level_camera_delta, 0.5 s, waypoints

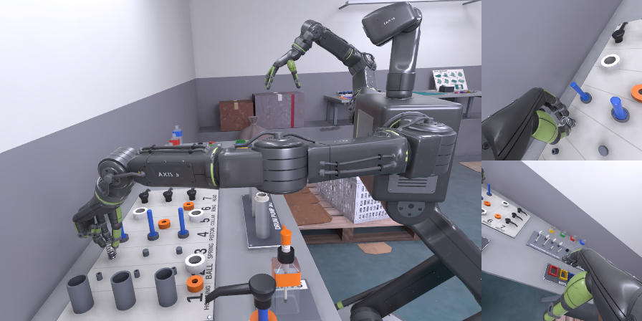R 164 79 1155, 0 100 0, -99 0 15, 96, tips 15 -12 123, 21 106 124, 4 106 125, -13 107 122, -28 104 102. L -318 367 562, 1 100 0, 91 -1 -42, 14, tips 15 -30 125, 24 -59 126, 7 -59 126, -10 -41 66, -21 -39 59. Base. Camera 413, -1 31 95, 100 4 0

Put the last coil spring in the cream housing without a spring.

R500500500 L504473503500500500486t501491498i499505499m500501499r500500496l501500497 B500499500
